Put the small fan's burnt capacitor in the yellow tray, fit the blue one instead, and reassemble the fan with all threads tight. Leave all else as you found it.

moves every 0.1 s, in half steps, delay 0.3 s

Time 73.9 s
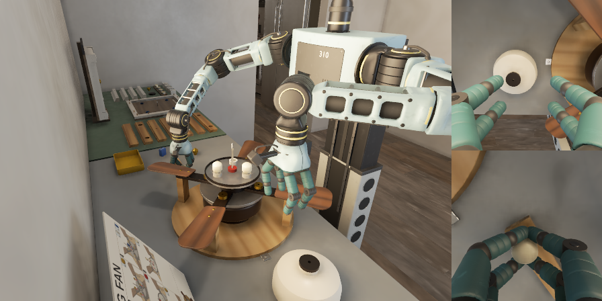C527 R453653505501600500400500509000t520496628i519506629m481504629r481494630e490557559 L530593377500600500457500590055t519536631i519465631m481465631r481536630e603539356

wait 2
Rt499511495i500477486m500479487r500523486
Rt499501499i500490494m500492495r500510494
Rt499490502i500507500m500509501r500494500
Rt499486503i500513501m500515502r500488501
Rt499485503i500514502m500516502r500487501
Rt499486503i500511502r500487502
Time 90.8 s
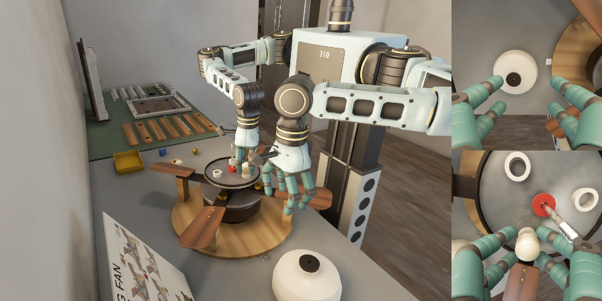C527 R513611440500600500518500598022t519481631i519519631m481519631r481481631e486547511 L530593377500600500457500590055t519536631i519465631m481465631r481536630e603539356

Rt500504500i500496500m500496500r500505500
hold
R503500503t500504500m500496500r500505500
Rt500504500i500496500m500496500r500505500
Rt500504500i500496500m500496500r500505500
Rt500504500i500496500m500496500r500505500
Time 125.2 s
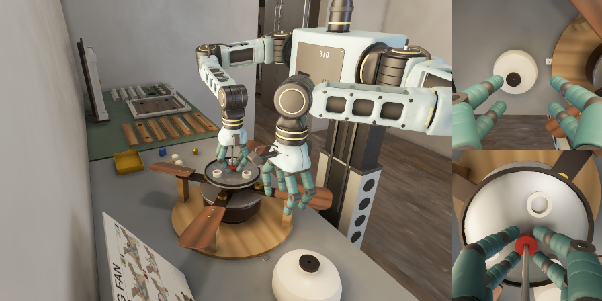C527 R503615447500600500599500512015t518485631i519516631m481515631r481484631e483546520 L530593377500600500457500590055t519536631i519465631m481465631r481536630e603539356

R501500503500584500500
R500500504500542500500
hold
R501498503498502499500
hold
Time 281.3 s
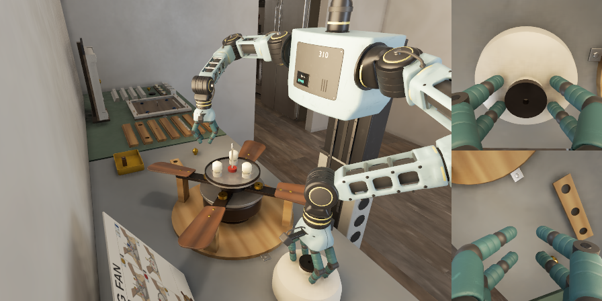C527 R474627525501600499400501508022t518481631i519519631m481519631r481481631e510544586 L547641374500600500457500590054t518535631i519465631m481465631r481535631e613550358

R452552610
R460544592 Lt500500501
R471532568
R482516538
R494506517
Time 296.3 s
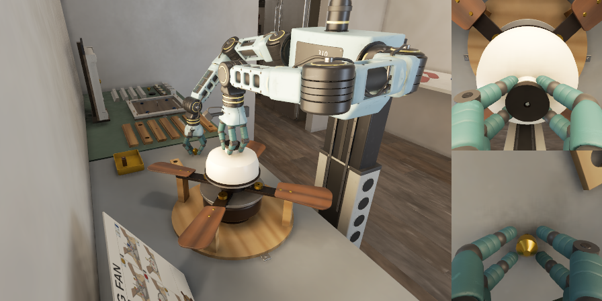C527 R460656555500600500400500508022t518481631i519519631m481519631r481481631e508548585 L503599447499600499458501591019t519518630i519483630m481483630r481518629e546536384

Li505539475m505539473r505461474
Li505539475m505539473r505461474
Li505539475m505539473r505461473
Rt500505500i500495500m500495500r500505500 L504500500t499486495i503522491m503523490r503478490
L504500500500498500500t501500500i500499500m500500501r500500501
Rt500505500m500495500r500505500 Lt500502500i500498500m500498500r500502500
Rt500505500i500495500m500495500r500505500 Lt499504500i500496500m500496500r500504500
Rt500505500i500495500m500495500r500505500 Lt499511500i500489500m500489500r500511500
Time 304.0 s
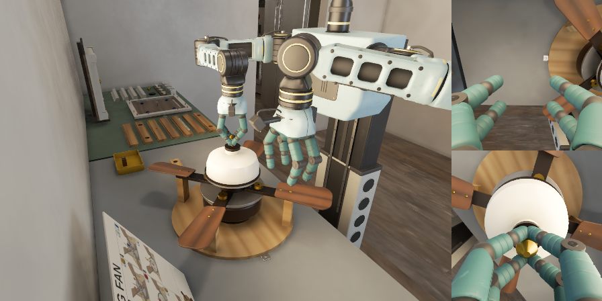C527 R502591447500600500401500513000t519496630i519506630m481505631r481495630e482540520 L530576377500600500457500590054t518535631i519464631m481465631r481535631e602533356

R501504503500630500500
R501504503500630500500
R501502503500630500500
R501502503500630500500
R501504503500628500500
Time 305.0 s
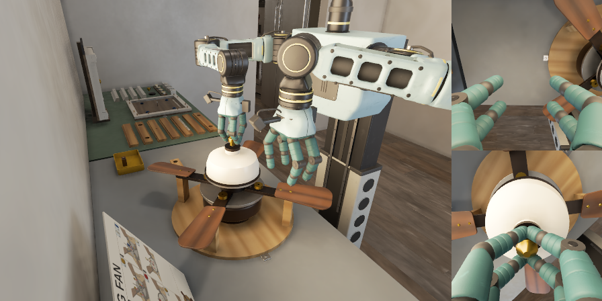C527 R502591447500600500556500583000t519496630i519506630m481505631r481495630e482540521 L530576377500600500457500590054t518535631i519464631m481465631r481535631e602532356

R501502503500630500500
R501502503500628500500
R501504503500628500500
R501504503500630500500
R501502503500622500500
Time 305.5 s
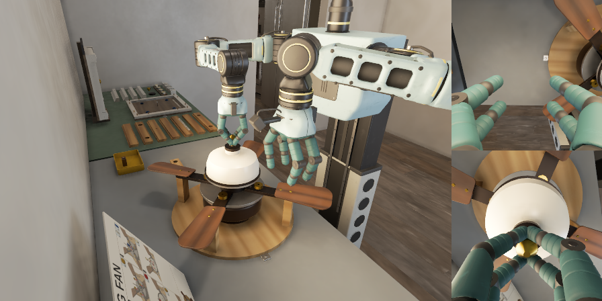C527 R502591447500600500600500496000t519496630i519506630m481505631r481495630e482541521 L530576377500600500457500590054t518535631i519464631m481465631r481535631e602532356

R501502503500584500500
R501504503500542500500
hold
hold
hold
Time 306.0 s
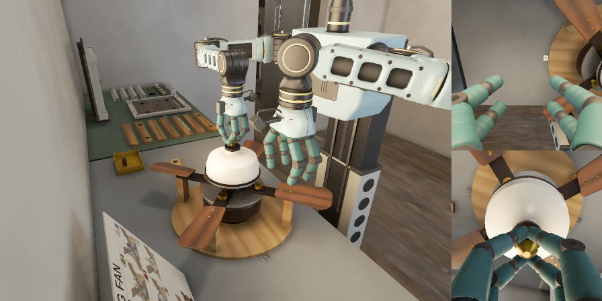C527 R502591447500600500563501422000t519496630i519506630m481505631r481495630e482541520 L530576377500600500457500590054t518535631i519464631m481465631r481535631e602533356

Rt500519489m500472481
Rt500512492i500479487m500479487r500520487
Rt500500498i500495496m500496496r500504496
R501504503500492500500t500491501i500507500m500508500r500492500
R501502503500456500500t499491502i500509501m500509501r500491501
R501502503500414500500
R501500503500384500500t500496501i500507502m500505501r500494502
R501498503500374500500i500503501r500497501
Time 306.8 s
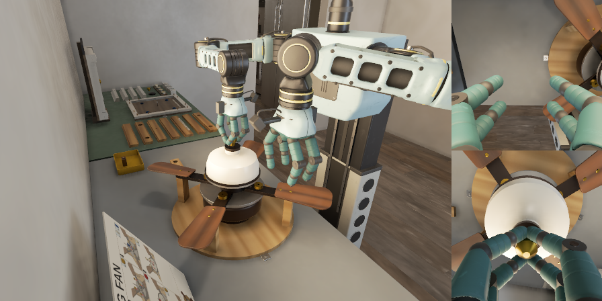C527 R502592447500600500564501423000t519491630i519508629m481508630r481492629e482541520 L530576377500600500457500590054t518535631i519464631m481465631r481535631e602533356

R503498503500372500500i500501500r500499500e499490502
R503498503500372500500
R501498503500372500500
R501500503500372500500
R501500503500372500500
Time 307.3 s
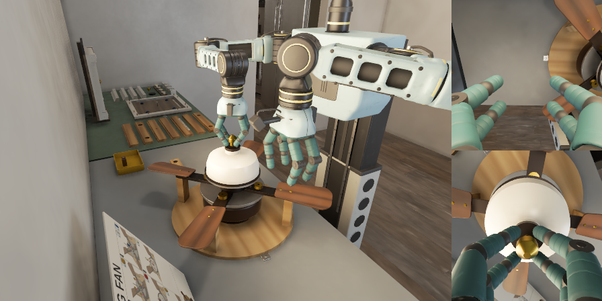C527 R502592447500600500600500503014t519485632i519515631m481515631r481485631e482540521 L530576377500600500457500590054t518535631i519464631m481465631r481535631e602533356

R501500503500372500500
R501500503500374500500
R501500503500374500500
R500500504500372500500
R500498504500372500500
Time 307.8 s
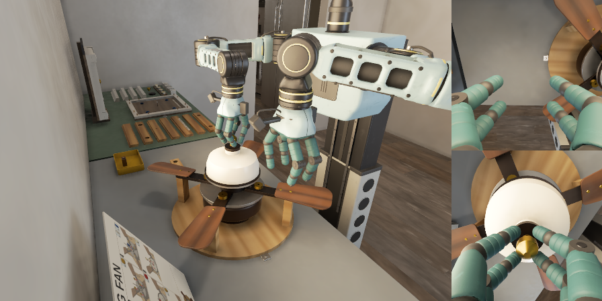C527 R502592447500600500558500581013t519485632i519515631m481515631r481486631e482540520 L530576377500600500457500590054t518535631i519464631m481465631r481535631e602533356

R501498503500372500500
R503498503500372500500
R503500503500372500500
R501500503498372499500
R501500503498372499500
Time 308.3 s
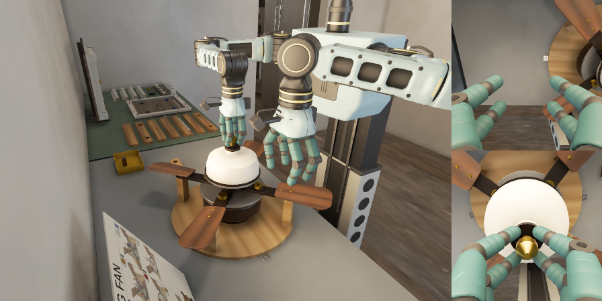C527 R502592447500600501462499592013t519485632i519515631m481515631r481486631e482540520 L530576377500600500457500590054t518535631i519464631m481465631r481535631e602533356

R500498504500372500500
R500498504500372500500
R501500503500374500500
R501500503500374500500
R501500503500372500500
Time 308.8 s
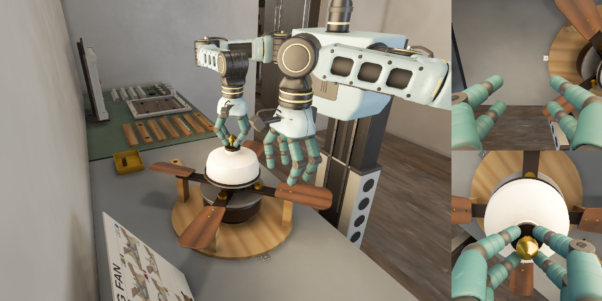C527 R502592447500600500401500516013t519485632i519515631m481515631r481486631e482540520 L530576377500600500457500590054t518535631i519464631m481465631r481535631e602533356

R501498503500372500500
R501498503500372500500
R501500503500372500500
R501500503500380500500
R501500503500418500500
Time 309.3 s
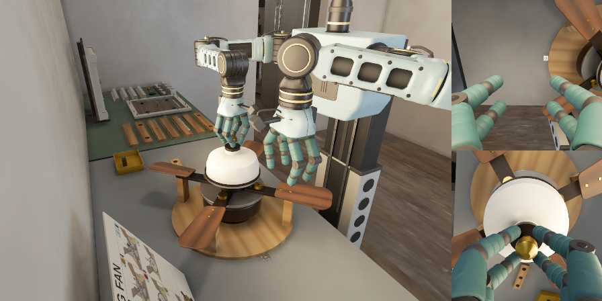C527 R502592447500600500434500425013t519485632i519515631m481515631r481486631e482540520 L530576377500600500457500590054t518535631i519464631m481465631r481535631e602533356

R501498503500460500500
hold
hold
hold
Rt500506500i500495500m500495500r500504500
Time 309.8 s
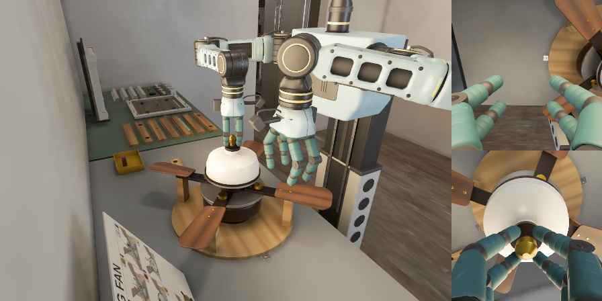C527 R502592447500600500505500400013t519485632i519515631m481515631r481486631e482540521 L530576377500600500457500590054t518535631i519464631m481465631r481535631e602533356

hold
Rt500506499m500495500r500504500
Rt500506499i500495500m500495500r500504500
Ri500495500m500495500r500504500
R501500503500508500500t500504500i500495500m500495500r500505500
R501500503500544500500i500495500m500500499r500505500e499494502
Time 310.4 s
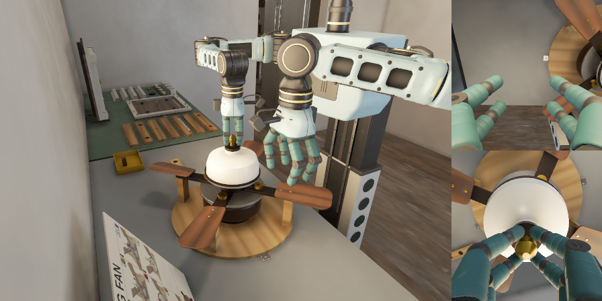C527 R502592447500600500505500400004t519491632i519511631m481511631r481489631e482540521 L530576377500600500457500590054t518535631i519464631m481465631r481535631e602533356

R500498504500588500500t500504498i500494497m500494497r500505497
R500498504500616500500t499513494i500482491m500481491r500517492
R501498503500626500500t499520489i500472483m500471483r500526484
R501498503500628500500t499521487i500470479m500469480r500529481
R501498503500628500500
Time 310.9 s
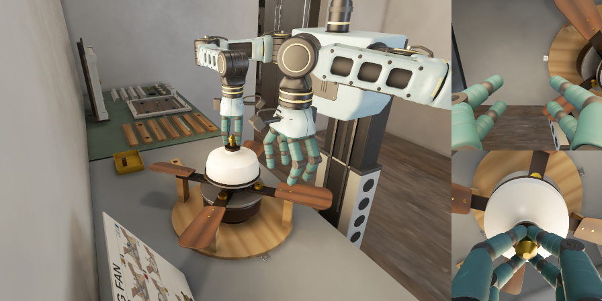C527 R502592447500600500471500404000t519494631i519507631m481508631r481493631e482540521 L530576377500600500457500590054t518535631i519464631m481465631r481535631e602532356

R503498503500628500500r500528481
R503498503499628502500t500520488
R503498503499628502500
R501498503499628502500
R501498503500628500500
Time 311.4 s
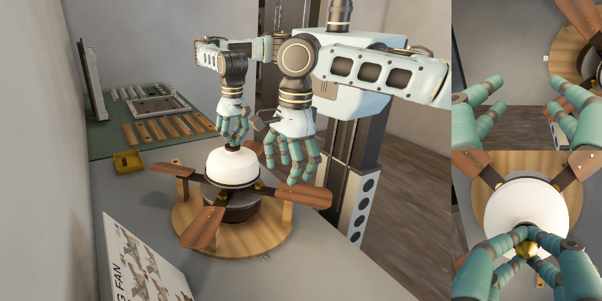C527 R502592447500600501407500464000t519496630i519506631m481505630r481494630e482540520 L530576377500600500457500590054t518535631i519464631m481465631r481535631e602532356

R501498503500628500500
R501498503499628502500
R501498503499628502500e499492502
R501498503499628502500
R501498503500628500500
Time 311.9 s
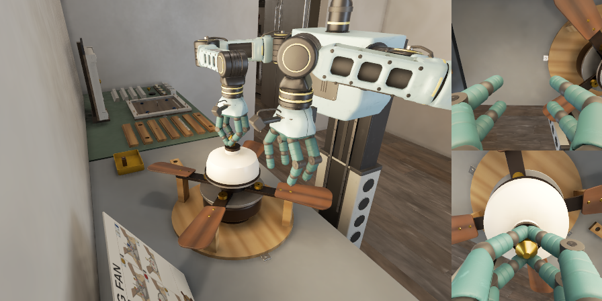C527 R502592447500600501420500560000t519496630i519506631m481505630r481494630e482540520 L530576377500600500457500590054t518535631i519464631m481465631r481535631e602532356

R501498503500628500500
R501498503500628500500
R501498503499628502500
R501498503499628502500
R501498503500628500500
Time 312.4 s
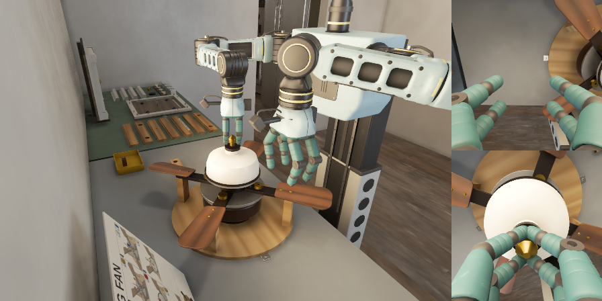C527 R502592447500600500509499600000t519496630i519506631m481505630r481494630e482540521 L530576377500600500457500590054t518535631i519464631m481465631r481535631e602532356

R501498503500628500500
R501498503500628500500
R501498503500628500500
R501498503500628500500
R501498503500628500500
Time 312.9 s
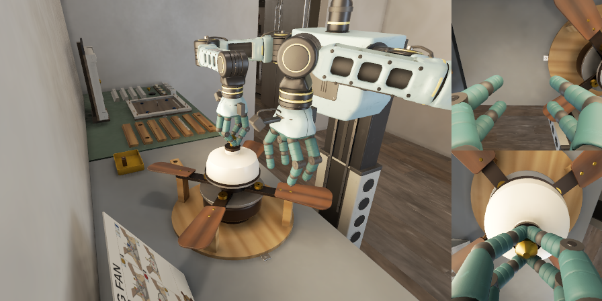C527 R502592447500600500594500535000t519496630i519506631m481505630r481494630e482540521 L530576377500600500457500590054t518535631i519464631m481465631r481535631e602532356

R501498503500628500500
R501498503500620500500
R501498503500584500500
hold
hold
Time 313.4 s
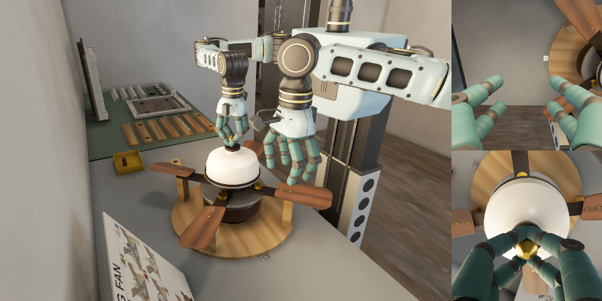C527 R502592447500600500585500447000t519496630i519506631m481505630r481494630e482541520 L530576377500600500457500590054t518535631i519464631m481465631r481535631e602532356

hold
hold
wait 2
R503498503
hold
hold
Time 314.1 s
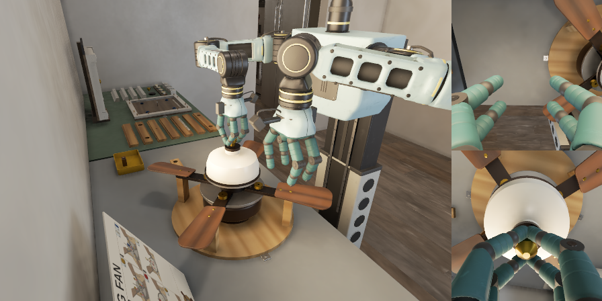C527 R502592447500600500560500420000t519496630i519506631m481504630r481494630e482541520 L530576377500600500457500590054t518535631i519464631m481465631r481535631e602532356

Rt499517490i500473483m500474483r500525484
Rt499507495i500486491m500487492r500513492
Rt499494500i500503499m500504499r500497499
R503498503500494500500t499490501i500509500m500510501r500491501
R503496503500456500500
R500498504500412500500t500493501i500508501m500508501r500493501
R500498504500382500500t500497500i500503500
R501500503500374500500t500499500i500501500m500501500
R501500503500372500500
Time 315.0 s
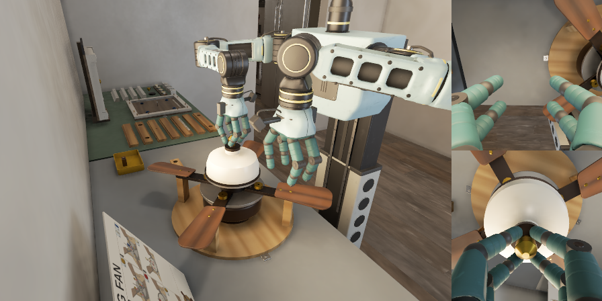C527 R503592447500600501578500438012t518486631i519514631m481513631r481486631e482541520 L530576377500600500457500590054t518535631i519464631m481465631r481535631e602532356

R501500503500372500500t500501500r500501500
R501498503500372500500r500501500
R501498503500372500500
R501498503498372499500
R501500503498372499500e500494500
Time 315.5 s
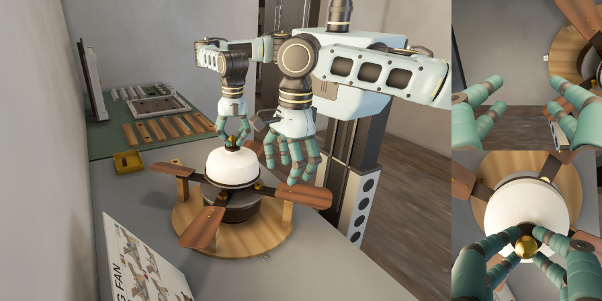C527 R503592447500600501594500533013t518485631i519515631m481514631r481485631e482541520 L530576377500600500457500590054t518535631i519464631m481465631r481535631e602532356

R501500503500372500500
R501500503500372500500
R503500503500372500500
R503498503500372500500
R500498504500372500500
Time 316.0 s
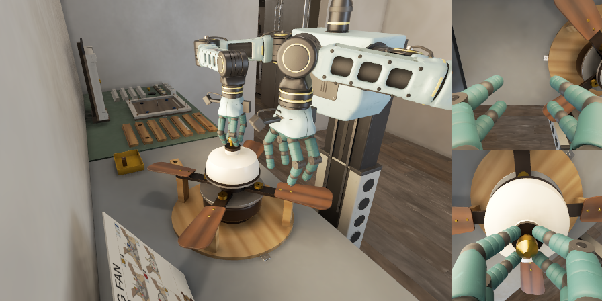C527 R502592447500600500531500595013t518486631i519515631m481514631r481486631e482540520 L530576377500600500457500590054t518535631i519464631m481465631r481535631e602532356

R500498504498370499500
R500500504498370499500
R501500503500372500500
R501500503500372500500
R501498503500372500500
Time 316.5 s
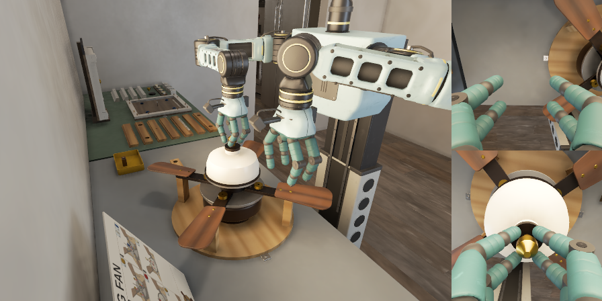C527 R503592447500600500435500576013t518486631i519515631m481514631r481486631e482540520 L530576377500600500457500590054t518535631i519464631m481465631r481535631e602532356

R501498503500372500500
R501500503500372500500
R501500503500372500500
R501500503501372498500
R501498503501372498500
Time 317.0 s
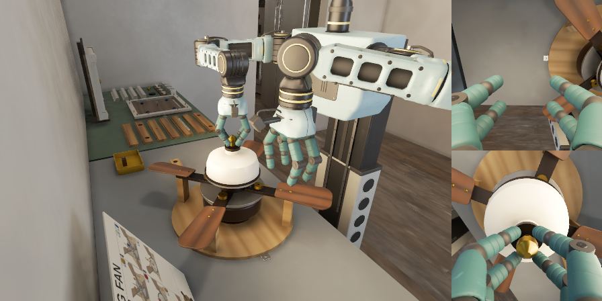C527 R503592447500600500403500474013t518486631i519515631m481514631r481486631e482540520 L530576377500600500457500590054t518535631i519464631m481465631r481535631e602532356

R501498503500372500500
R501500503498372499500
R501500503500378500500
R500500504500416500500
hold
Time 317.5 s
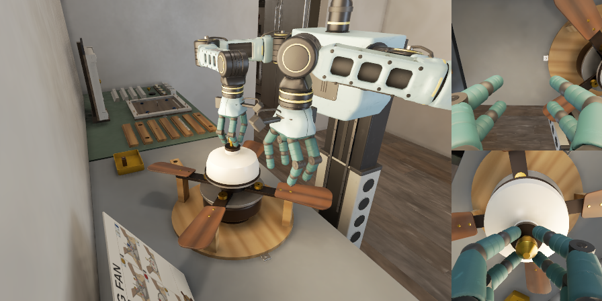C527 R503592447500600500471500404013t518486631i519515631m481514631r481486631e482540520 L530576377500600500457500590054t518535631i519464631m481465631r481535631e602532356

R501498503
hold
R503498503500500500500
Rt500505500i500496500m500495500r500505500
hold
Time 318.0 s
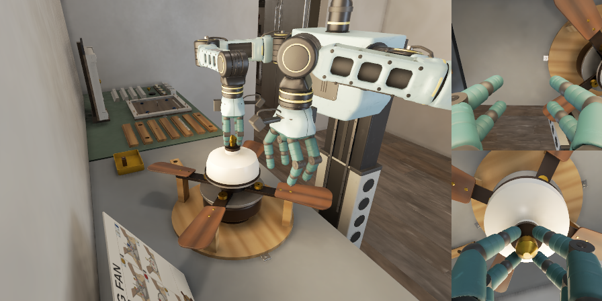C527 R502592447500600500508500400013t518486631i519515631m481514631r481486631e482540521 L530576377500600500457500590054t518535631i519464631m481465631r481535631e602532356

R501500503t500505500i500496500m500495500
Rt500505500i500496500m500495500r500505500
Rt500505500i500496500m500495500r500505500
Rt500505500i500496500m500494500r500505500
R501498503500506500500i500496501r500505500
R501498503500544500500t500504498i500495498m500493497r500507497
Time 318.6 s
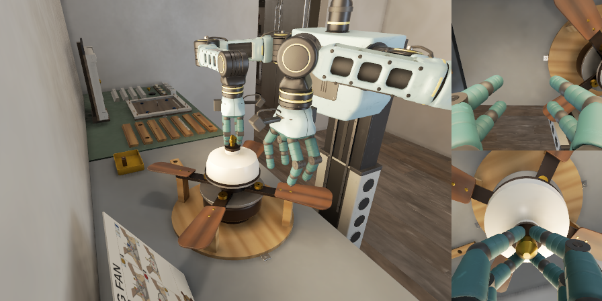C527 R503592447500600500508500400002t518492631i519510631m481509631r481491631e482540520 L530576377500600500457500590054t518535631i519464631m481465631r481535631e602532356

R501500503500588500500t500513493i500483491m500480489r500519490e499494502
R501500503500618500500t500518490i500475485m500472483r500526484
R501498503500626500500t500522487i500470480m500468478r500531479
R501498503500628500500m500469479
R501498503499628502500
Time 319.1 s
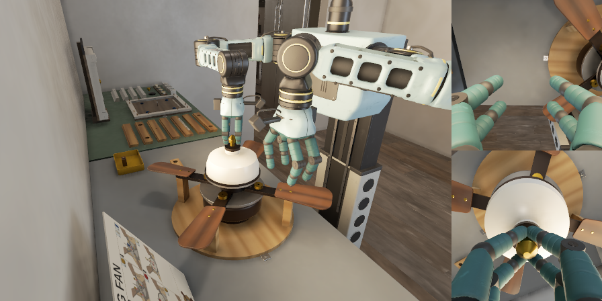C527 R502592447500600501474501404000t519495631i519506631m481506631r481494631e482540520 L530576377500600500457500590054t518535631i519464631m481465631r481535631e602532356

R501498503499628502500
R501498503499628502500
R501498503498628499500
R501498503500628500500
R501498503500628500500
